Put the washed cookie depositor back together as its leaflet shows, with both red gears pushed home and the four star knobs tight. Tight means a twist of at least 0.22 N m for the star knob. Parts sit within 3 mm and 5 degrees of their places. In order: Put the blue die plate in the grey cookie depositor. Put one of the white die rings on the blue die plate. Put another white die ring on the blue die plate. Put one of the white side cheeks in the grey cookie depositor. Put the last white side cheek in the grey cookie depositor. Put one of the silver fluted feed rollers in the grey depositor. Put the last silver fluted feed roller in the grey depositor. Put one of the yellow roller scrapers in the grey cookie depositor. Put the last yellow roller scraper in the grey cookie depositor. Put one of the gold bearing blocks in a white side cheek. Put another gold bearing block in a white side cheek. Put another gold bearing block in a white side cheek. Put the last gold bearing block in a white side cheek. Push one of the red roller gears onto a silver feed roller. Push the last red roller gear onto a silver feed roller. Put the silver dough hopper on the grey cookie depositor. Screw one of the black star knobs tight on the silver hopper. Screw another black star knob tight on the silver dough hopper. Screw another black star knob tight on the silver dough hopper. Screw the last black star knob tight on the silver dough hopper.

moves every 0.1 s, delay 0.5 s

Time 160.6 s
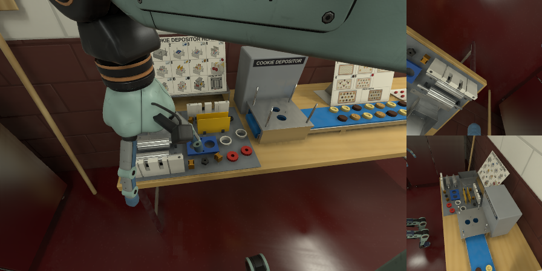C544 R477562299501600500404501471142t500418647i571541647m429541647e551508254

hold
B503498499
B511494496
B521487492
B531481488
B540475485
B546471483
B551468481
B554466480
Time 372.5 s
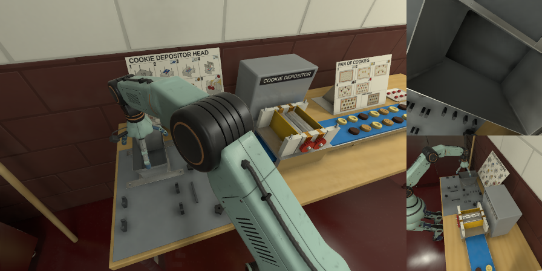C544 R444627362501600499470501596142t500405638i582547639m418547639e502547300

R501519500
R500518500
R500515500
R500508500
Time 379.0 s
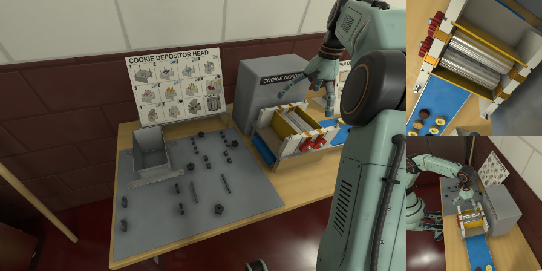C544 R588586381500600499471501596142t500406639i580547640m419547640e563530300

R438513492
R438513492501500501500
R439513492
R439513491
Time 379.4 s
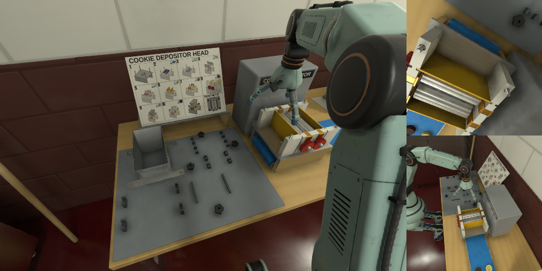C544 R562592378501600499470501595142t500405639i582547639m418548639e552523293

R439514491
R439515491
R440516492
R440516491
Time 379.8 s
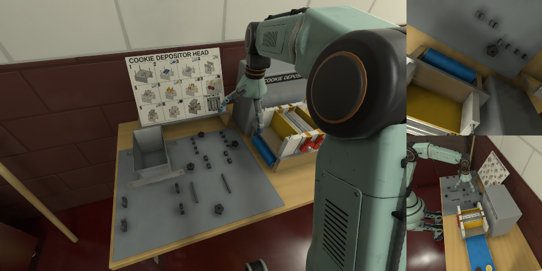C544 R535598375501600500470501595142t500405639i582547639m418548639e543521290

R440517491
R440517491
R440517491
R440518491
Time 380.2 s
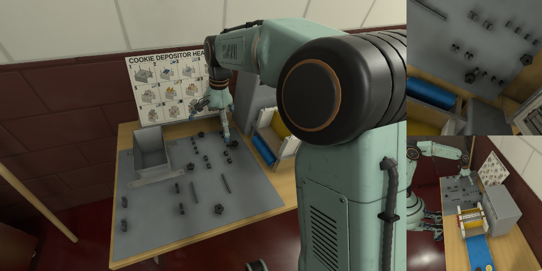C544 R508604371501600500470501595142t500405639i582547639m418548639e535523290

R440519490
R444519491
R450518493
R459516494
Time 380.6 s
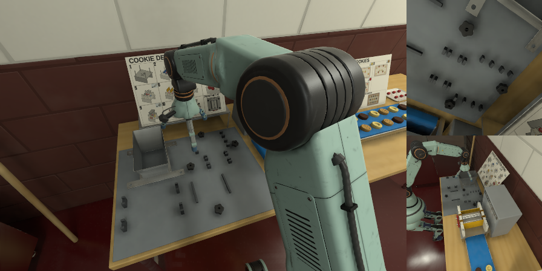C544 R482612367501600500470501595142t500405639i582547639m418548639e525528293

R468514495
R481513498
R493513499
R499509500
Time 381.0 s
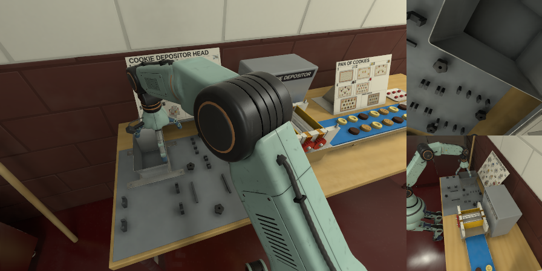C544 R457620363502600500470501595142t500405639i582547639m418548639e512537297

R501503500500500500500
hold
hold
R501503501
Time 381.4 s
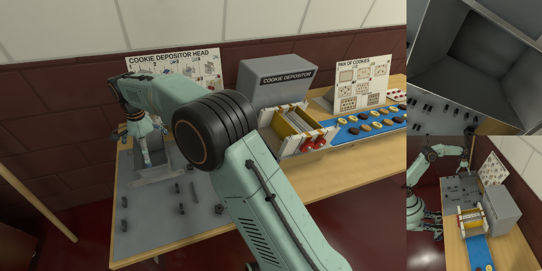C544 R445626361501600500470501595142t500405639i582547639m418548639e503545299

R502506501
R503508500
R503508500
R502513500
R501519500
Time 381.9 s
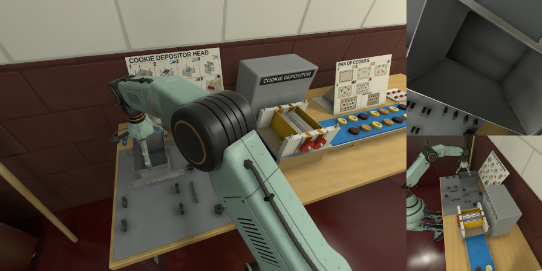C544 R445628361501600500470501595142t500405639i582547639m418548639e503545299

R500519500
R500514500
R500508500
hold
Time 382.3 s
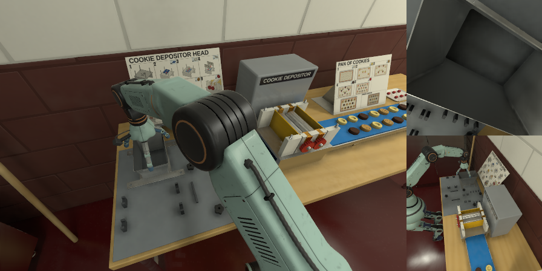C544 R446631361501600500470501595142t500405639i582547639m418548639e503546300

hold
hold
Rt500505503i496498503m505497504
hold
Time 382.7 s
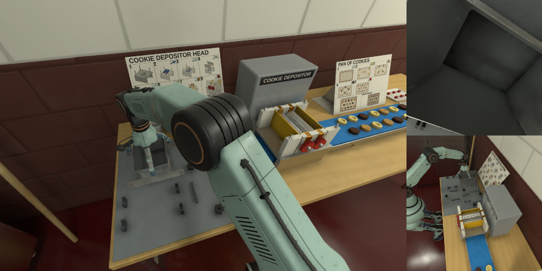C544 R446638361501600500470501595142t500405639i582547639m418548639e502548301

Rt500504503i496498503m505497504
Rt500503502i496498503m505497504
Rt500502502i497498503m506497504
Rt500503502i501500500m502499501
Rt500499499i499499501m504497502
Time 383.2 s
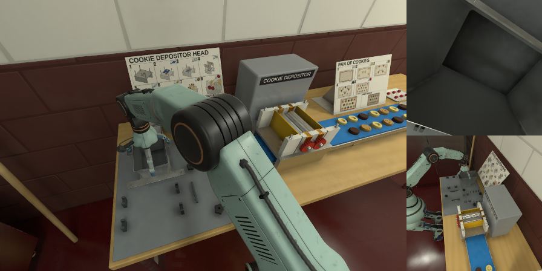C544 R446639361501600500470501595142t500407640i581547640m420547640e502548301

Rt500512504i481489507m521488507
Rt500526507i461478510m540477509
Rt500537508i449471507m554469505
Rm552472503
Rt500531506i454478505m550476503
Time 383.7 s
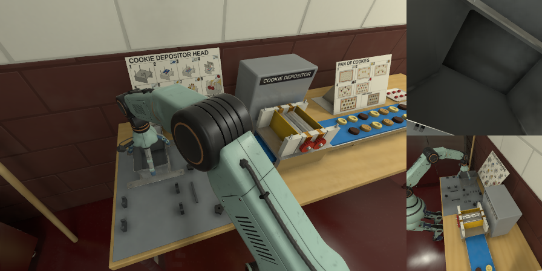C544 R446638361501600500470500595142t500411643i579545642m424544644e502548301

Ri454478504
Rm549478502
hold
R499502502
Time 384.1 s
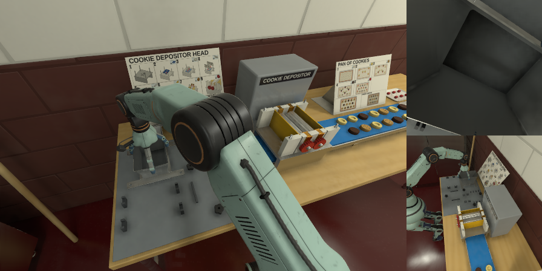C544 R446638361501600500470500595142t500420645i570538645m432536647e502548301

R499498502
R499493502
R500485501
R500477500i453478504m550479502
R500471500
R500474499
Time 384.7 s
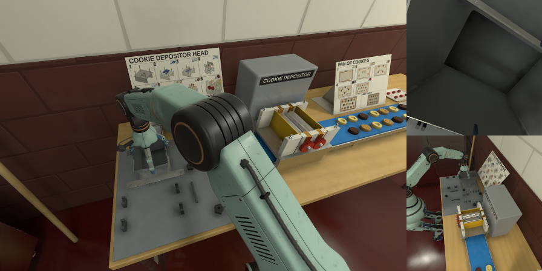C544 R446637361501600500470501595142t500420645i570538645m432536647e502547301

R500484500
hold
Ri452479504m551479502
hold
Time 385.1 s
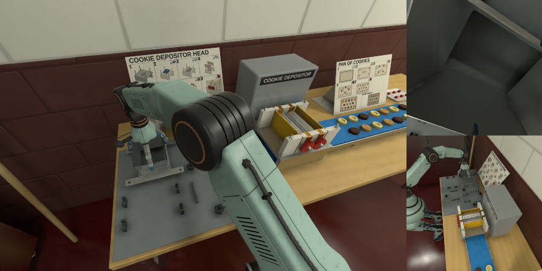C544 R446632361502600499470502595141t500421646i571538645m432536647e503547300

R507493500
R519488500502500501500
R533482501
R544477501
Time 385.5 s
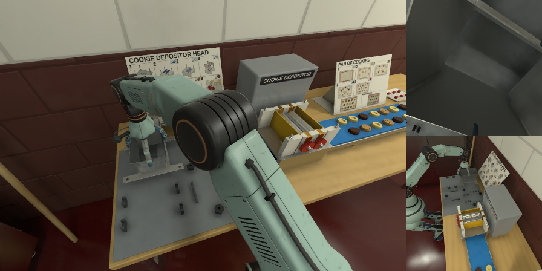C544 R446627361502600499470502595141t500421646i571538645m432536647e503545300

R551474501
R555472501t500527505i451480504m551479502
R558470501
R559469501
